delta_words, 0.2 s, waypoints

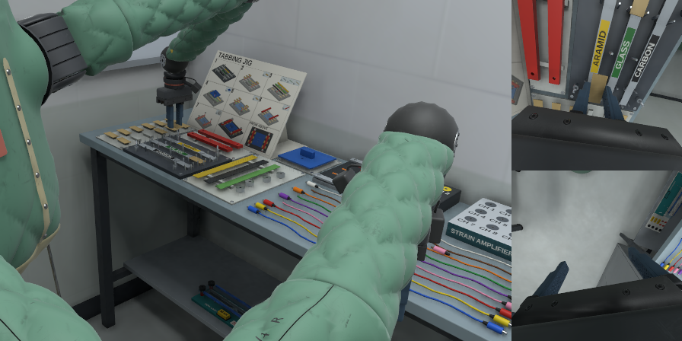R 209 428 638, 0 100 0, 19 0 98, 110. L -231 591 1742, 0 100 0, -69 0 -73, 24. Base. Camera 1500, 2 39 92, 100 -5 0

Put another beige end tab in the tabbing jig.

R near 1 tipaway 0 L right 39 near 34 tipaway 0 close 6 B500500500
